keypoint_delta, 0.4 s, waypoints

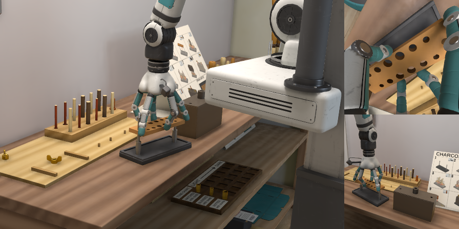R -16 491 1538, 2 100 1, -76 0 65, 57, tips 0 -37 147, 94 -30 143, 21 29 146, -21 29 146, -94 -31 143. Base. Camera 580, 2 29 96, 100 -6 0

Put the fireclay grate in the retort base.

R501523500487500510511500490t500506498i498500501m499495499r501494498l502501501 B500500500
